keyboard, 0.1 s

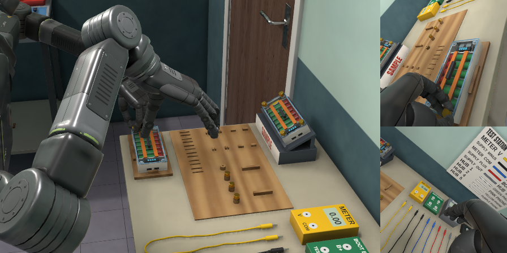R -20 498 811, 0 100 0, 98 0 19, 96, tips 15 -12 123, 21 106 124, 4 106 125, -13 107 122, -28 104 102. L -161 806 1331, -1 100 1, -86 -1 51, 6, tips 16 -37 123, 24 -58 125, 6 -58 125, -10 -43 56, -22 -42 51. Base. Camera 856, 0 52 85, 100 0 0

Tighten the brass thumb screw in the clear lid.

L> e9 x6 thumb 1 -2 -1 index 0 1 0 middle 0 1 -1
